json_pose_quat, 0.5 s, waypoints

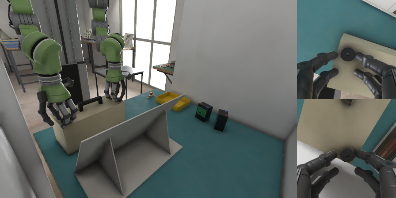R 544 -251 165, 0 0 -100, 85 53 0, 32, tips 19 -24 147, 18 24 147, -18 23 146, -18 -23 146. L 501 22 164, 0 0 -100, 34 -94 0, 32, tips 18 24 146, 18 -24 146, -18 -23 146, -18 23 146. Base. Camera 1060 -357 494, -59 67 -45, 72 69 7
{"right": {"position": [0.544, -0.251, 0.165], "rotation": [0.001, 0.485, 0.874, -0.001], "gripper": 0.032, "thumb": [0.019, -0.024, 0.147], "index": [0.018, 0.024, 0.147], "middle": [-0.018, 0.023, 0.146], "ring": [-0.018, -0.023, 0.146]}, "left": {"position": [0.501, 0.022, 0.164], "rotation": [0.001, -0.985, -0.173, -0.001], "gripper": 0.032, "thumb": [0.018, 0.024, 0.146], "index": [0.018, -0.024, 0.146], "middle": [-0.018, -0.023, 0.146], "ring": [-0.018, 0.023, 0.146]}, "base": [0.000, 0.000, 0.000]}

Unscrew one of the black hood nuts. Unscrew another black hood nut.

{"right": {"position": [0.545, -0.252, 0.164], "gripper": 0.025, "thumb": [0.019, -0.019, 0.147], "index": [0.018, 0.019, 0.147], "middle": [-0.018, 0.019, 0.146], "ring": [-0.018, -0.018, 0.146]}, "left": {"position": [0.501, 0.021, 0.164], "rotation": [-0.001, -0.985, -0.173, -0.001], "gripper": 0.025, "thumb": [0.018, 0.019, 0.146], "index": [0.018, -0.020, 0.146], "middle": [-0.018, -0.020, 0.146], "ring": [-0.018, 0.020, 0.146]}}
